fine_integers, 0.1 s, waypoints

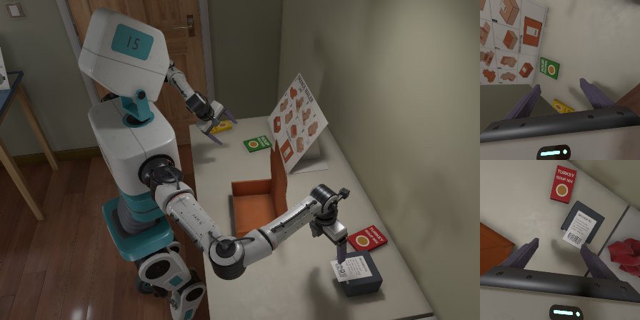R 434 -556 162, 22 -3 -98, 0 -100 3, 109. L 455 126 168, 55 11 -83, -81 -18 -56, 102. Base. Camera -145 -1001 1156, 38 64 -67, 85 -52 -2
43376,-55554,16200,30942,70,3368,10865,45487,12605,16810,-20514,16560,-5141,10187,0,0,0

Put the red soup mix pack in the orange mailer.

51221,-55509,15393,30655,-144,4542,10865,45584,12543,16759,-20441,16534,-5203,10187,3,4,5
